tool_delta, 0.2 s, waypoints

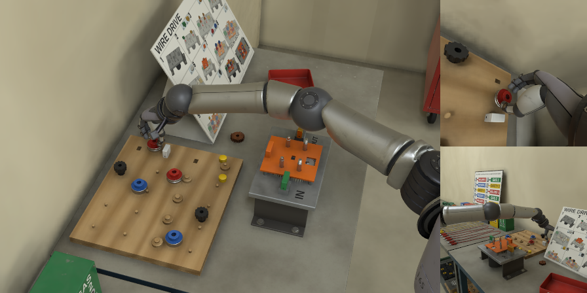R -159 1028 1078, 0 100 0, -71 0 70, 30, tips 13 19 104, 20 62 105, 5 62 105, -9 34 55. Base. Camera 1075, 0 70 71, 100 -1 0

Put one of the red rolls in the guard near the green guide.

R500500504500500500493t501507499i500496499m500496499r501500499 B501500500
